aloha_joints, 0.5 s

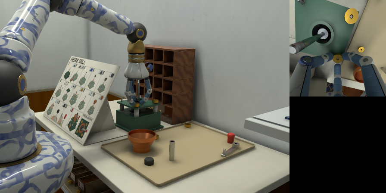R joints -54 46 -57 91 43 65 89, 544 154 948, 2 2 -100, -20 -98 -2, 24, tips 0 -21 145, 17 9 146, -17 10 146. Torso joints 527. Base. Camera -52 -717 1219, 57 79 -23, 81 -59 1
[-0.948, 0.807, -0.995, 1.589, 0.745, 1.140, 1.547, 0.17, 0.000, -0.021, 0.145, 0.017, 0.009, 0.146, -0.017, 0.010, 0.146, 0.527, 0.000, 0.000, 0.000]

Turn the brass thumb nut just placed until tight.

[-0.808, 0.702, -0.744, 1.584, 0.541, 1.055, 0.532, 0.21, 0.000, -0.023, 0.146, 0.019, 0.011, 0.146, -0.019, 0.011, 0.147, 0.527, 0.000, 0.000, 0.000]
